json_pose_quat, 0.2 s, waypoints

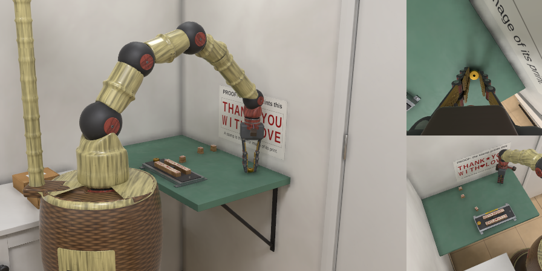R 531 -473 27, -1 1 -100, 9 -100 -1, 24. Camera -1448 -416 723, 96 7 -28, 7 -100 1
{"arm": {"position": [0.531, -0.473, 0.027], "rotation": [0.004, -0.999, -0.047, 0.003], "gripper": 0.024}}

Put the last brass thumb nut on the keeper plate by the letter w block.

{"arm": {"position": [0.527, -0.466, 0.060], "rotation": [0.005, -0.996, -0.086, -0.001], "gripper": 0.016}}
